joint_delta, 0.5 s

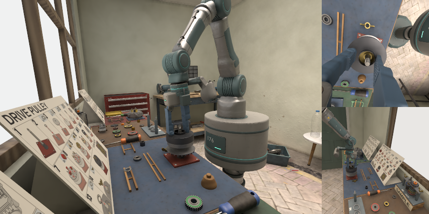R joints -16 22 116 3 48 -67, 457 136 117, -11 1 -99, -98 15 11, 49. Torso joints 181. Base. Camera 789 606 300, -44 -88 -16, -89 46 -5

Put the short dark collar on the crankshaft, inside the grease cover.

R555499467504542489499 B500500500
